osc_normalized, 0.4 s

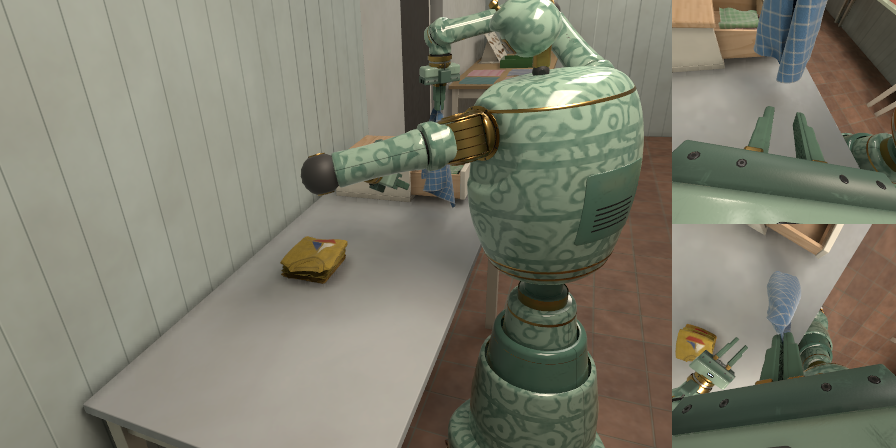R 457 -24 1186, 4 0 -100, -26 -97 -1, 2. L 421 153 985, 16 -82 -55, -98 -19 -1, 26. Base. Camera -762 970 1558, 81 -40 -43, -48 -87 -9

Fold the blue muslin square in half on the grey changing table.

[-0.021, -0.001, -0.012, 0.048, 0.108, -0.227, 0.90, -0.002, 0.005, 0.001, 0.000, 0.000, 0.000, 0.53, 0.000, 0.000, 0.000]
